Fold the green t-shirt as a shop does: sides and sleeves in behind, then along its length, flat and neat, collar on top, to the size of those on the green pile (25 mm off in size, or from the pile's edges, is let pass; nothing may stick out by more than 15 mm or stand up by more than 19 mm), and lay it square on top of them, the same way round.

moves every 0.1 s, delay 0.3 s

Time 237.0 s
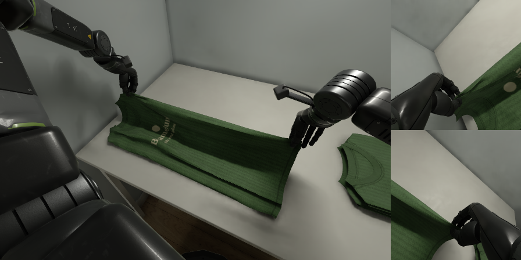C549 R569605331489597478542525587001t516542623i521558626m504557625r487551622l472554609e606552252 L431606396482597485458478412000t517458623i522441625m504444625r487449622l472446610e420507322 E537546

R505510510 L505511509
R505510510 L505510509
R505511510 L506510510501500500500
R506511509 L506510509
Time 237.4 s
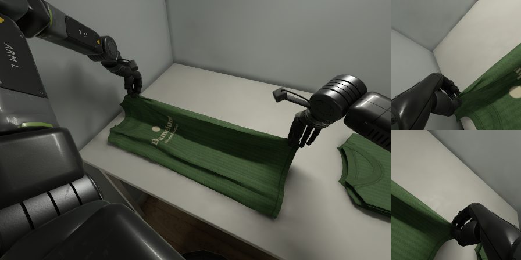C549 R571611335489597478542525587001t516542623i521558626m504557625r487551622l472554609e604555254 L433611401482597485457479412000t517458623i522441625m504444625r487449622l472446610e422512326 E537546

R506511509 L505510509502500500500
R505510509 L505510509
R505510509 L505510509
R505509508 L505509507
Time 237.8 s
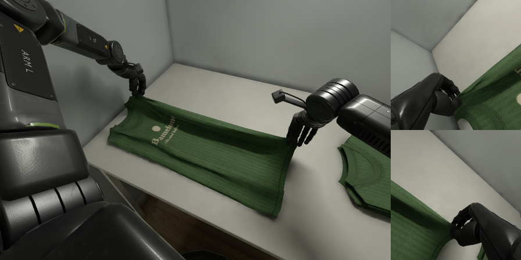C549 R573615340489597478542525587001t516542623i521558626m504557625r487551622l472554609e601557257 L436616405482597486457480412000t517458623i522441625m504444625r487449622l472446610e424517330 E537546

R504508506 L504507506
R503505504 L503504504501500499500
R502503502 L502502502
R501501501
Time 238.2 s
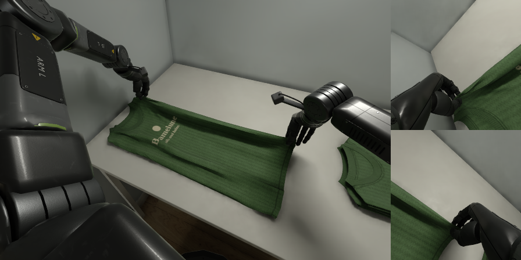C549 R575620344489597478542525587001t516542623i521558626m504557625r487551622l472554609e598560259 L438620409482598487457481412000t517458623i522441625m504444625r487449622l472446610e426521333 E537546

L500499499
hold
hold
hold
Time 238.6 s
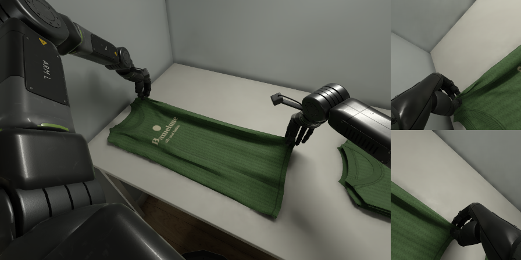C549 R576621345490597478542524588001t516542623i521558626m504557625r487551622l472554609e598561259 L438622410483598488457482412000t517458623i522441625m504444625r487449622l472446610e426523334 E537546

hold
hold
R499498497 L500498498
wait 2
L500498498l500501500
hold
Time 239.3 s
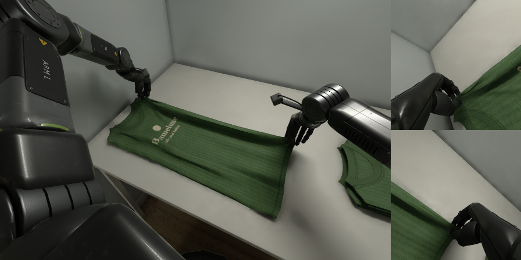C549 R576621345490597478542524588001t516542623i521558626m504557625r487551622l472554609e598561259 L438622410483598488457482412000t517458623i522441625m504444625r487449622l472446610e426523334 E537546

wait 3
R501500500 L501499500
R501501501 L501500501
R502502503 L502501503
R502503504 L502502504
R503505505 L503504506501499500500
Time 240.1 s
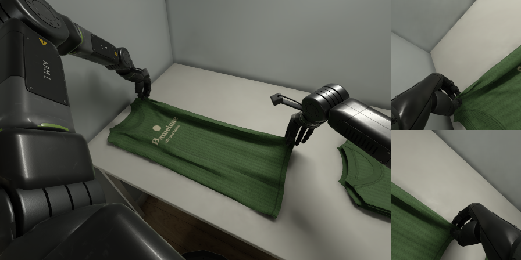C549 R576622346490597478542524588001t516542623i521558626m504557625r487551622l472554609e597561259 L438622411483598488457482412000t517458623i522441625m504444625r487449622l472447610e426523334 E537546

R504506506 L504505507
R504506507 L505505508
R504506507 L505504508
R504506506 L505504508501500500500
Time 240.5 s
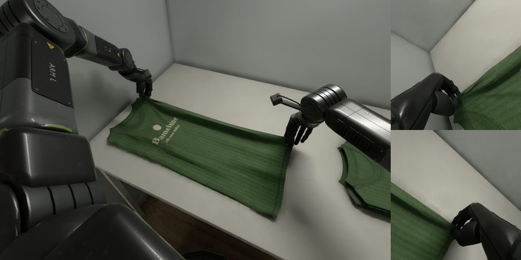C549 R577624348489597478542525587001t516542623i521558626m504557625r487551622l472554609e595562261 L439624413483598488458482411000t517458623i522441625m504444625r487449622l472447610e428526336 E537546

R503505506 L505504508
R503505506 L504504508501500499500
R503505506 L504504507
R503504505 L503503506
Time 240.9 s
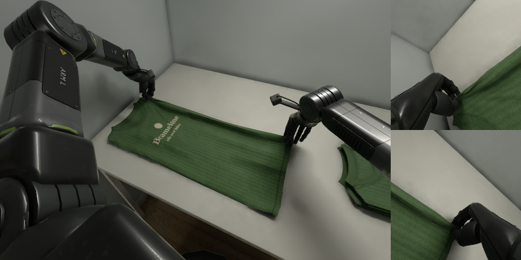C549 R578627351489597478542525587001t516542623i521558626m504557625r487551622l472554609e591564263 L441627417483598489458482411000t517458623i522441625m504444625r487449622l472447610e431531338 E537546

R502503504 L504502505501500500500
R502502503 L503501503
R502501501 L502500501501500500500e507504503
R501500500 L501499500
